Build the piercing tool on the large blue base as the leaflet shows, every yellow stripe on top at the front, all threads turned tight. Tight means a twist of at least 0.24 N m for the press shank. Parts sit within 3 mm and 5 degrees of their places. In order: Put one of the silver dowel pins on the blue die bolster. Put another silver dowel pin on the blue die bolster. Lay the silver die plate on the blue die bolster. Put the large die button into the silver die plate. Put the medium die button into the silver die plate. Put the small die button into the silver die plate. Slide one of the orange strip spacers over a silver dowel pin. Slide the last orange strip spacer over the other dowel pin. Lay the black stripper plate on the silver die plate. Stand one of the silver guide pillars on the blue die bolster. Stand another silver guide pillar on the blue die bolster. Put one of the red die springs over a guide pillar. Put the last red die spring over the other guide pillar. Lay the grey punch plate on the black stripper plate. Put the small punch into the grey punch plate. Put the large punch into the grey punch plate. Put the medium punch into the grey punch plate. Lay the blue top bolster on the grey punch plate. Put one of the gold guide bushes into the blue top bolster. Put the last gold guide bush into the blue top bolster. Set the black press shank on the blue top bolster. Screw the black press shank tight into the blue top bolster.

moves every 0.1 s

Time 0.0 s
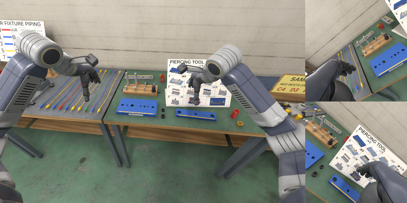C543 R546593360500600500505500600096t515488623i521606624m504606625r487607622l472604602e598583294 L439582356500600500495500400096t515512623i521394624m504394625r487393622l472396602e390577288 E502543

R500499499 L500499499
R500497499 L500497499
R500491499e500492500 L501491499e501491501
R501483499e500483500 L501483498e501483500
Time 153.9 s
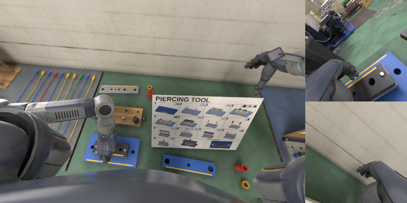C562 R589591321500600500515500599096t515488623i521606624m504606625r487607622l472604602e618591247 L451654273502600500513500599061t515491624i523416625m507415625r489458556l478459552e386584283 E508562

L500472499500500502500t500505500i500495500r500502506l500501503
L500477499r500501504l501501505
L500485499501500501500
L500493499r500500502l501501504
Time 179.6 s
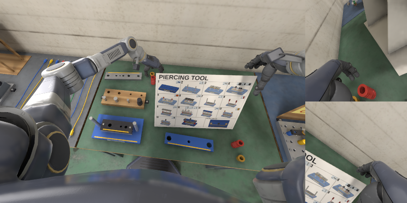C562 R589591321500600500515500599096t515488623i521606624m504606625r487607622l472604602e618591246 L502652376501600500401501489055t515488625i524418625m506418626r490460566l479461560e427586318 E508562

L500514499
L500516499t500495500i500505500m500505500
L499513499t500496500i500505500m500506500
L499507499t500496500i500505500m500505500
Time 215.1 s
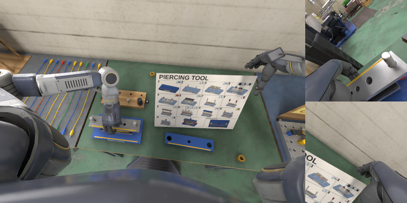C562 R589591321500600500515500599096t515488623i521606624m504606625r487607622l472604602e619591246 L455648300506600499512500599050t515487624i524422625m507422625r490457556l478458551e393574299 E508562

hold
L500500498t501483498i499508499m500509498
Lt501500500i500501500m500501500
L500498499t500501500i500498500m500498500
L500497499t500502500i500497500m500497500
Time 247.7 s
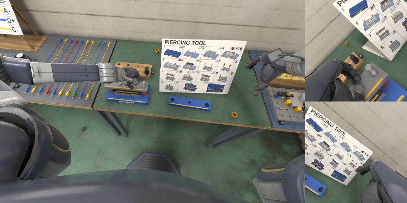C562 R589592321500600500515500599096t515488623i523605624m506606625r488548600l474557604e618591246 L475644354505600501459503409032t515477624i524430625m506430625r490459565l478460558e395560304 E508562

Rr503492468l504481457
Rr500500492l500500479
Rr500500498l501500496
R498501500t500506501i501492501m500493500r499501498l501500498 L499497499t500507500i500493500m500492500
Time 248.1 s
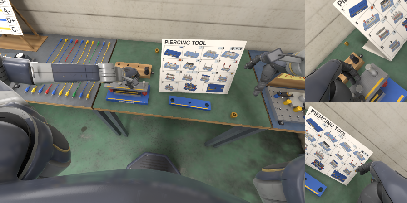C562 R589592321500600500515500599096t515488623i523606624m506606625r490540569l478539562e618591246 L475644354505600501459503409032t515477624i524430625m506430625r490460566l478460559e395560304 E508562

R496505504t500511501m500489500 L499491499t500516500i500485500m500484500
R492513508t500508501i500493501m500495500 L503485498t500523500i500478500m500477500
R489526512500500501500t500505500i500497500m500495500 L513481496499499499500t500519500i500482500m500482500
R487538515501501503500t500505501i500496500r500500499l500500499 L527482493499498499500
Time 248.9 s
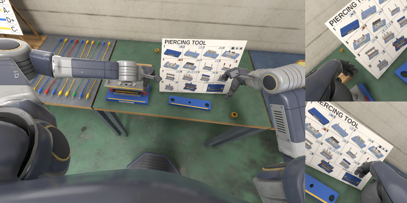C562 R581622331491600501516501599082t515499624i524596626m506596625r490540566l479539560e604610240 L500637349511599498468501405082t515502624i524405625m506405625r490460566l478460559e410565316 E508562

R496561504502501507500e464529474 L557518486498492495500e551534519
R497559502502501506500e465523477 L553525487498493495500e550534512
R498554500502501505500e470517482 L546532489498494495500e545534504
R499546500501501503500 L534535491499495496500e537530499
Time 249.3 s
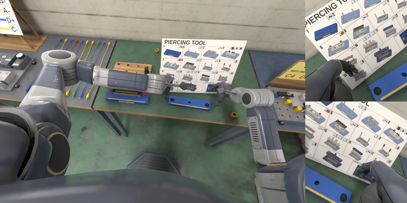C562 R579648333481598503518500598082t515499624i524595626m506595625r490540566l479539560e589620230 L523648344518598496478500402082t515502624i524405625m506405625r490460566l478460559e431580322 E508562

R499535500 L520533494500497497500e524523496
R499525499501501501500 L509527497
R499516498 L502519499
R499510498500500500500 L499511499
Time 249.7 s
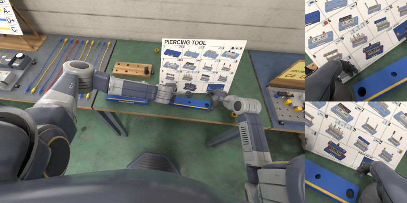C562 R579660333479598504519500598082t515499624i524595626m506595625r490540566l479539560e584623227 L530661342520598496481500402082t515502624i524405625m506405625r490460566l478460559e438588320 E508562

R499504499 L499505499500499500500
hold
hold
L499499499
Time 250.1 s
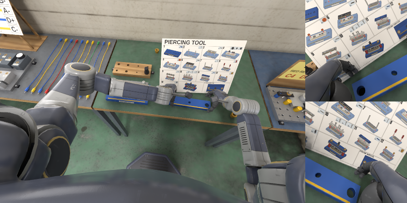C562 R579662333479598504518500598082t515499624i524595626m506595625r490540566l479539560e583623227 L530662342520598496482500402082t515502624i524405625m506405625r490460566l478460559e439589319 E508562

hold
L498499499
R498499499
hold
R499499499 L499499500
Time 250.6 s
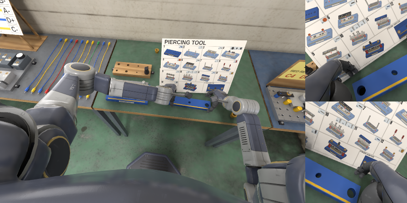C562 R579661333479598504518500598082t515499624i524595626m506595625r490540566l479539560e583623227 L529662342520598496482500402082t515502624i524405625m506405625r490460566l478460559e438589319 E508562

hold
hold
R499503499t500505500i500496500m501495500 L500503499t500495500i500506500m500505500
R500508500 L500507500
R500512500t500505500i500496500m500495500 L500512500t500495500i500506500m500505500
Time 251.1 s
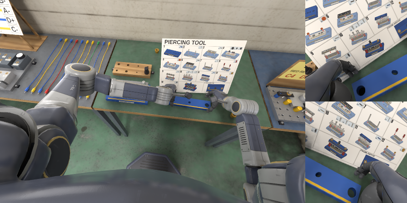C562 R579663333479598504519500598075t515502624i524592626m507592625r490540566l479539560e583623228 L529663343520598496482500402075t515498624i524410625m506408625r490460566l478460559e439590319 E508562

R499513500t500505500i500496500m500495500 L500514499t500495500i500506500m500505500
R499511499t500505500i500496500m500495500 L499511499t500495500i500506500m500505500
R500507499t500505500i500496500m500495500 L499507499t500495500i500506500m500505500e502501500
R500504499t500505500i500495500m500495500 L499504499t500495500i500506500m500505500
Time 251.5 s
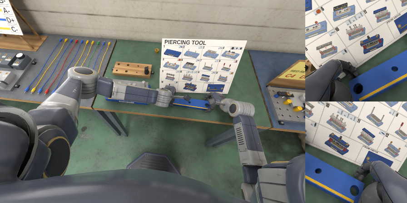C562 R579668333479598504518500598064t515508624i524588625m506586625r490540566l479539560e582624227 L530668343520598496482500402063t515493624i524416625m506414625r490460566l478460559e440592318 E508562

Rt500504500i500495500m500495500 Lt500495500i500505500m500505500
Rt500504500i500495500m500495500 Lt500495500i500505500m500505500
Rt500504500i500495500m500495500 Lt500496500i500505500m500505500
Rt500499500i500495500m500495500 Lt500501500i499500500m500505500
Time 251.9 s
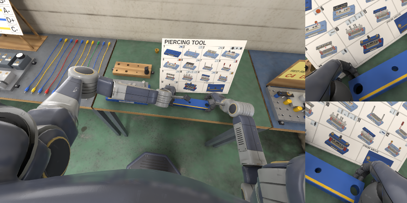C562 R579669333479598504518500598055t515511624i524582625m506581625r490540566l479539560e582624227 L530669343520598496482500402055t515489624i524421625m506418625r490460566l478460559e440592318 E508562

Ri500495500m500499500 Lm500505500
Rt500501500i500499500 Lm500505500
Rt501513499i499495499m500494499r500500498l500501499 Lm500505500
Rt501525496i499489498m499489497r500500497l501500497 Lt500498500m500500501
Rt502533493i499484497m499484496l501500497 Lt501486499i500506499m500505499r500500498l501500499
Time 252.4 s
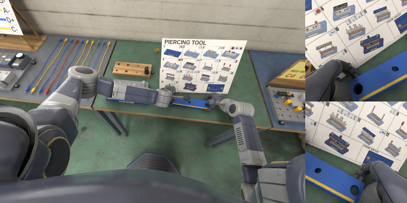C562 R579669333479598504518500598051t515513624i523579625m506579625r490540565l479539558e582624227 L530668343520598497482500402055t515491624i523420625m506421625r490460566l478460559e440592318 E508562

Rr500500497l501501497 Lt502474496i500512498m500511497r500500497l501500497
Rt502532492i499483497m500483495r500500497l501500497 Lt502467493i499516497m499516495
Rl500500498 Li499515498r500500497
Rr500500497l500500498 Lt502468493i499517498m499517496r500500497l501500498
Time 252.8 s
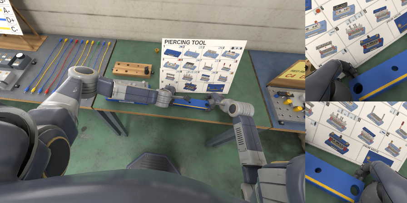C562 R579669333479598504519500598050t515514624i524579625m507579625r490540561l479539555e582624227 L530669343520598496482500402050t515487624i523422625m506422625r490460563l479460557e440592318 E508562

R499499499 Li499517497l501499498
Rt502532493r500501497l500501498 Lr500500497l500499498
Ll500500498
R499498499 L499499498r500499497l500500498
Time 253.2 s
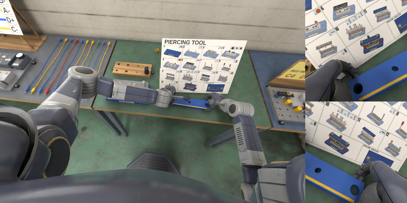C562 R579669333479598504519500598050t515514624i524579625m507579625r490541558l479540553e581624227 L530669343520598496482500402050t515487624i524422625m506422625r490460560l479460554e440592318 E508562

R499496499r500501498l500501499 L499497498
R499495499500500499500 L500496498500501499500r500499498l500499498
R499493499 L500494498
R499491499r499501499l500501499 L499492499t503467492r500499498
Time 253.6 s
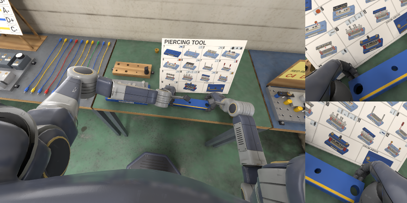C562 R579668333480598503519500598050t514513624i524578625m507578625r490542556l478541552e581624227 L529668342521598496481500402050t515488624i524422625m506423625r490459557l478459552e439592317 E508562

R499490498 L499490499
R498487498 L499487499
R498481498 L499484499500500500500
R497475499 L497475500e497487506
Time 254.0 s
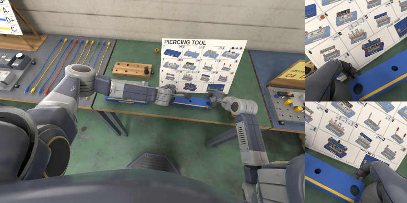C562 R579662333480598504519500598050t514513624i524578625m507578625r490542556l478542551e582623227 L529663342521598496482500402050t515487624i524422625m506422625r490458556l478459551e438590318 E508562

R495472499 L495470499e494484507
R491466500 L491465500e489482506
R487462501 L486462501e485480505
R479459503500499500500 L478459503e478477503
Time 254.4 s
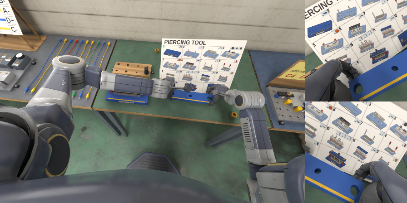C562 R575648334480598504519500598050t514513624i524578625m507578625r490542556l478542551e586622230 L525648343521598496482500402050t515487624i524422625m506422625r490458556l478459551e433583321 E508562

R472459504t504533492r500501500 L471459503500499500500e471476500
R465462505501499500500 L464462505e466476496
R460468506 L460468505e461477491
R456474507500499500500 L456474506500499500500e459478486
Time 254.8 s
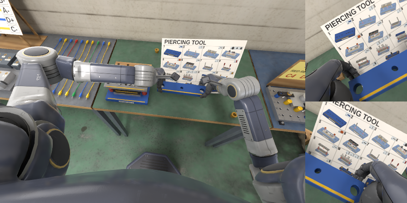C562 R559634337480598504518500598050t515513624i524578625m507578625r490543556l478542551e591619242 L510634346521598497483500401050t515487624i524422625m506422625r490458556l478459551e418573319 E508562

R454478508 L454478507e458478481
R453482508500499500500 L452482507e459480476
R452485508 L452485507e460481472
R452488508501499500500 L451489506500499500500e464481470
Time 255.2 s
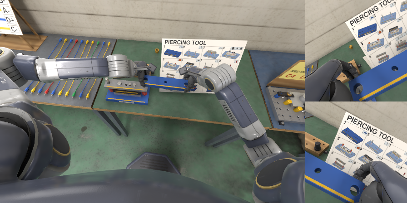C562 R539628342480598503516500599050t515513624i524578625m507578625r490543556l478542551e592615259 L489628350521598497484500401050t515487624i524422625m506422625r490458556l478459551e400565308 E508562

R452490508 L451491506e468479469
R452491508500499500500 L451491506500499500500e471480467
R452491509500499501500 L452491507e476480468
R452492508501499501500 L452492507500499500500
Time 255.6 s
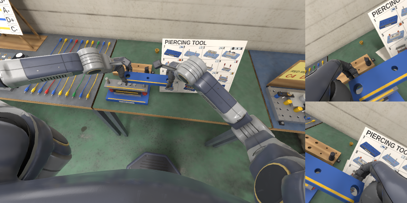C562 R517625346480598502515501599050t515513624i524578625m507578625r490543556l478542551e585610277 L468626354521598497485500401050t515487624i524422625m506422625r490458556l478459551e387556293 E508562

R452492507501499500500 L452492507
R453492507e471484532 L453492506e488476474
R456494507e471484527 L456494506e492478479
R463499506501499501500e474489519 L463499505e495487485
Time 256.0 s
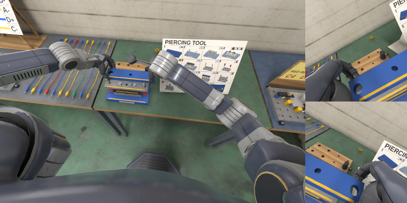C562 R497624351480598503514500599050t515513624i524578625m507578625r490543556l478542551e572604290 L447625357521598497486500401050t515487624i524422625m506422625r490458556l478459551e381548281 E508562

R472504504e480494511 L472504504e497496491
R483509502e487498505 L483509502500500500500e499503497
R492511500e493501500 L491511500e500508501
R497509498e497503498 L498509498t502467492i498517497r499499499l500499499e500508503
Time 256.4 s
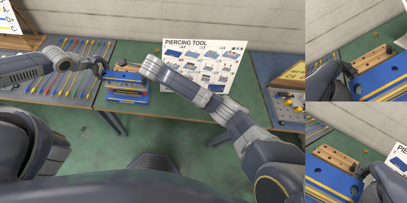C562 R490630352480598503514500599050t515513624i524578625m507578625r490543556l478542551e566603293 L440630359521598497486500401050t515487624i524422625m506422625r490458556l478459551e380548277 E508562

R500504498e498502499 L501504497e501505504
R501500498e499500500 L502500498e501502504
Re500499501 Le501501503
hold
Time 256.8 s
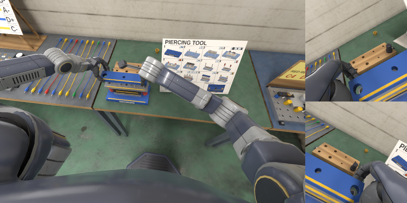C562 R489631352480598503514500599050t515513624i524578625m507578625r490543556l478542551e566604292 L440631359521598497486500401050t514487624i523422625m506422625r490457555l478458551e379550278 E508562

L501496497
hold
hold
R503496498500500500500 L503496497
